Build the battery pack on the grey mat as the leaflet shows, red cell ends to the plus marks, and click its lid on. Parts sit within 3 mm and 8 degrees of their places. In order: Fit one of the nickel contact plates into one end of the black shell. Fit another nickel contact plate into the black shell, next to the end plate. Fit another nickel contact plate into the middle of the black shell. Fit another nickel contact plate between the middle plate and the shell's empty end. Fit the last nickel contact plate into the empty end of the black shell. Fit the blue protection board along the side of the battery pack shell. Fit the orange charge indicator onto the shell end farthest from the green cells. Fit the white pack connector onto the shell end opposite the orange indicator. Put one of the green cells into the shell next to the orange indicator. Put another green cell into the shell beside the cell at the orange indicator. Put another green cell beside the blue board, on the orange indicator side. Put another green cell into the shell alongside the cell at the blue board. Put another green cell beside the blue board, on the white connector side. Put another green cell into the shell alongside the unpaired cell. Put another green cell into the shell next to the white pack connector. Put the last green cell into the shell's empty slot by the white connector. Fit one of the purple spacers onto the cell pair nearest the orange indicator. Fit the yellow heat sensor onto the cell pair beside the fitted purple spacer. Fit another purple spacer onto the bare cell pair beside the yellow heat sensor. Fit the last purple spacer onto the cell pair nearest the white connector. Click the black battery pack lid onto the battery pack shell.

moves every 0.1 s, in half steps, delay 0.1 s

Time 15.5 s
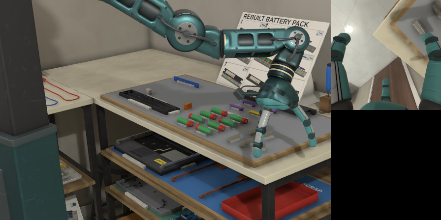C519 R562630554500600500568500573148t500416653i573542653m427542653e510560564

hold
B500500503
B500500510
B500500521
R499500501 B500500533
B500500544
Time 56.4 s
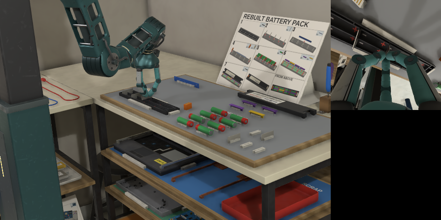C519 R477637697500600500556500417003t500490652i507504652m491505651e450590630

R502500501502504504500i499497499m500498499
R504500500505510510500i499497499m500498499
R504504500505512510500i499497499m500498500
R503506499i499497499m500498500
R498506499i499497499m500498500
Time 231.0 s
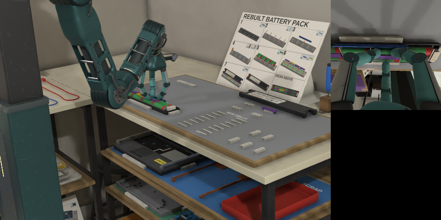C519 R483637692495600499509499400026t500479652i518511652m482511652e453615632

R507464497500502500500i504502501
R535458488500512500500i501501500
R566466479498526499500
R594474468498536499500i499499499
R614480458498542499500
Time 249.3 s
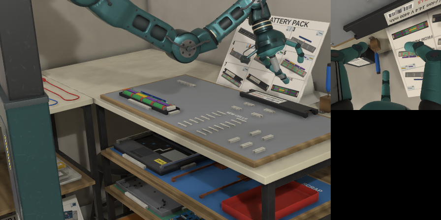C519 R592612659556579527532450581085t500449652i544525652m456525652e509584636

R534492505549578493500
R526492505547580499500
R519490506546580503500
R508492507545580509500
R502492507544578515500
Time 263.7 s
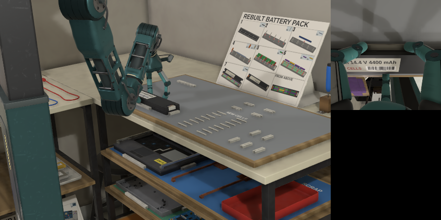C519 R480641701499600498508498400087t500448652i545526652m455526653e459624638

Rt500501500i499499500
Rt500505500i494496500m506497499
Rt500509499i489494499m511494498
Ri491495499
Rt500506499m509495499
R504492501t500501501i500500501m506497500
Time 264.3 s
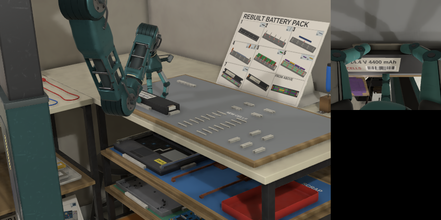C519 R480641700499600498508498400073t500456651i536521652m458524652e458624638

R504480501t500496501i505503501m501499500
R504464501
R502454501
R502454501t500496500i504503500m499501500
R500462500t500496500
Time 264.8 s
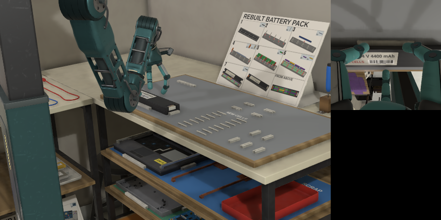C519 R481632701500600499508499400079t500452652i541524653m458524652e461622643

R500478500
hold
hold
hold
R500494500e500494500
R500478500e500480500
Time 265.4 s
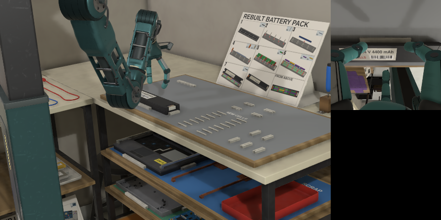C519 R480629700499600498508498400085t500449652i544525652m456525652e462620645

R500460500e502464501
R500450500e501454503
R500448500e502452505
R500450500e501454503
R500462500e498458495
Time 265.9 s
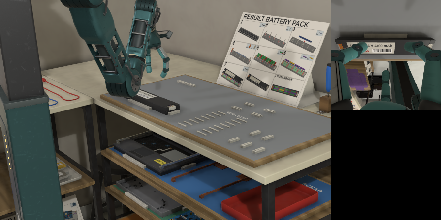C519 R481617701499600498508498400085t500449652i544525652m456525652e463609646

R500480500e495472490
hold
hold
hold
hold
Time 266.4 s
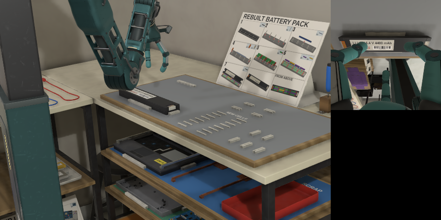C519 R480615701499600498508498400085t500449652i544525652m456525652e462606644

R500498500
hold
hold
hold
hold
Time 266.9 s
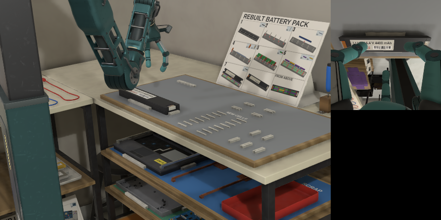C519 R480615701499600498508498400085t500449652i544525652m456525652e462606645

hold
hold
hold
hold
hold
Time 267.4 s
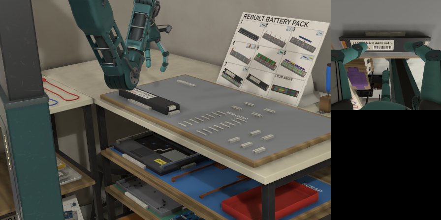C519 R480615701499600498508498400085t500449652i544525652m456525652e462606645

done
